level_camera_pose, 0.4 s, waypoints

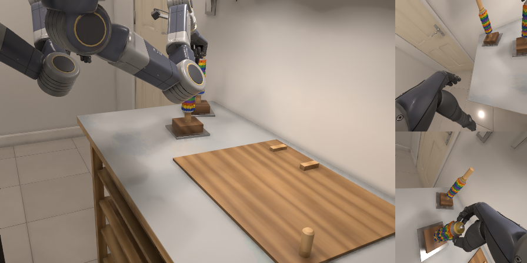R -16 252 1258, 0 100 0, 42 0 91, 35, tips 15 22 124, 24 72 126, 6 72 125, -9 40 62, -22 40 56. L -411 260 1268, 0 100 0, -41 0 -91, 96, tips 15 12 123, 21 -106 124, 4 -106 125, -13 -107 122, -28 -104 102. Base. Camera 501, 2 37 93, 100 -5 0
R496563565500600500542500591035t500500500i500500500m500500500r500500500l500500500 L397565567500600500459500409096t500500500i500500500m500500500r500500500l500500500 B500500500

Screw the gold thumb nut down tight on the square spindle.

R496563564500600500462500592023t500506500i500493500m500493500r499500504l500499504
